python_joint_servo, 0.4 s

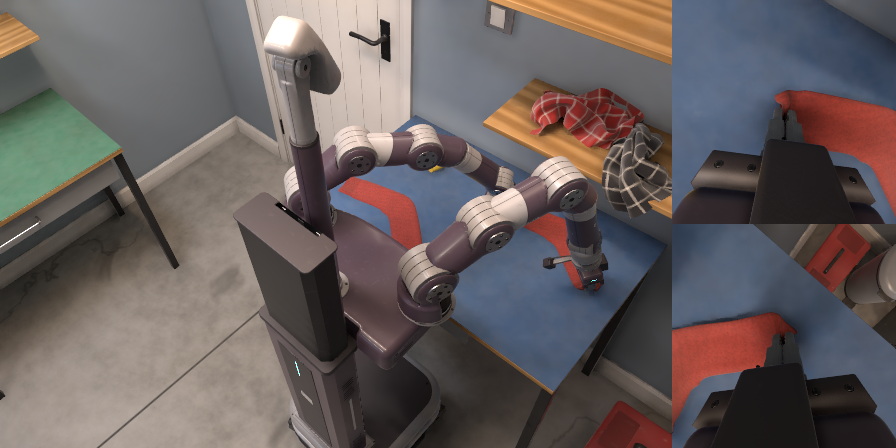R joints 26 50 10 100 -39 3 54, 484 -400 777, 26 -16 -95, -65 -75 -5, 6. L joints -35 53 35 48 -37 29 78, 571 -90 779, 45 4 -89, 20 -98 6, 7. Torso joints 657. Base. Camera -498 -601 2066, 41 51 -76, 70 -70 -9
right.servo_j([0.446, 0.875, 0.170, 1.739, -0.677, 0.055, 0.948])
right.gripper.move(0.006)
left.servo_j([-0.611, 0.926, 0.604, 0.837, -0.653, 0.498, 1.366])
left.gripper.move(0.007)
torso.move(0.657)
base.move(0.000, 0.000, 0.000)

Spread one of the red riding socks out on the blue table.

right.servo_j([0.429, 0.895, 0.158, 1.724, -0.659, 0.073, 0.945])
right.gripper.move(0.000)
left.servo_j([-0.619, 0.958, 0.581, 0.813, -0.640, 0.515, 1.358])
left.gripper.move(0.000)
